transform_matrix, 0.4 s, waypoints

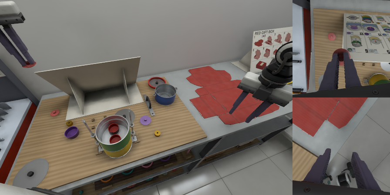R 517 -289 141, 0 0 -100, -54 -84 0, 49. L 448 533 317, 1 1 -100, 67 -75 0, 12. Base. Head 13 45. Camera 149 18 530, 69 15 -71, 22 -98 0
right matrix: 0.843 -0.537 -0.001 0.517 -0.537 -0.843 -0.003 -0.289 0.001 0.003 -1.000 0.141; gripper: 0.049
left matrix: 0.745 0.667 0.009 0.448 0.667 -0.745 0.009 0.533 0.013 -0.001 -1.000 0.317; gripper: 0.012
base: 0.000 0.000 0.000
head: 0.220 0.785

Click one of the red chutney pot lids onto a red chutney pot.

left matrix: 0.792 0.610 0.002 0.398 0.610 -0.792 -0.002 0.388 0.001 0.003 -1.000 0.317; gripper: 0.000
